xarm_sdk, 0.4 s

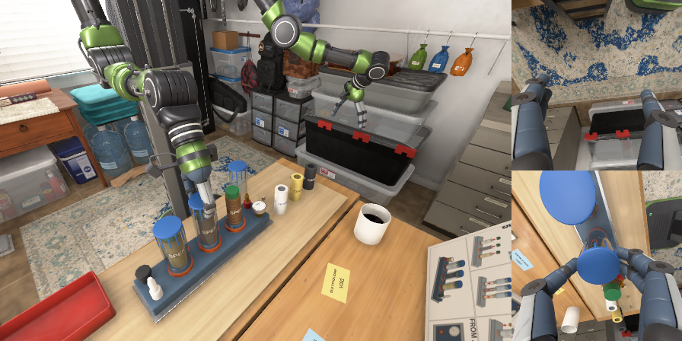R 640 -145 1027, 0 0 -100, -100 4 0, 47, tips 0 -31 144, 12 33 146, -12 33 146. L 442 593 970, 0 0 -100, -100 0 0, 126, tips 0 75 145, 12 -74 147, -12 -74 147. Base. Camera 1014 -248 1383, -68 44 -59, 55 84 -1
right.set_servo_cartesian([640.3, -144.9, 1026.5, -179.8, -0.1, -92.4])
right.set_gripper_position(318)
right.move_thumb(0.0, -31.3, 144.4)
right.move_index(11.5, 32.9, 146.5)
right.move_middle(-11.5, 33.1, 146.3)
left.set_servo_cartesian([441.8, 593.3, 969.9, 179.9, -0.1, -90.0])
left.set_gripper_position(850)
left.move_thumb(0.0, 75.2, 145.4)
left.move_index(11.5, -74.1, 146.5)
left.move_middle(-11.5, -74.1, 146.5)
base.move(0.0, 0.0, 0.0)

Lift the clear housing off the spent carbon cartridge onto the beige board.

right.set_servo_cartesian([640.7, -144.5, 1091.8, -180.2, 0.2, -92.5])
right.set_gripper_position(217)
right.move_thumb(0.0, -9.1, 138.3)
right.move_index(11.5, 13.9, 141.5)
right.move_middle(-11.5, 14.0, 142.2)
